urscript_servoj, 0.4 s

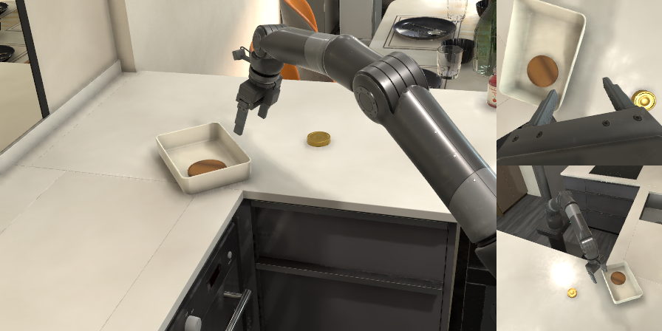R joints 30 47 -18 55 23 62 -30, 693 -479 106, 32 -11 -94, -31 -95 1, 87. Camera 180 960 850, 30 -82 -49, -95 -31 -7
servoj([0.5267, 0.8150, -0.3107, 0.9543, 0.3930, 1.0891, -0.5260])
rq_move(54)

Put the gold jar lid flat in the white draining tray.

servoj([0.6509, 0.7071, -0.2892, 1.1885, 0.4695, 0.8684, -0.6343])
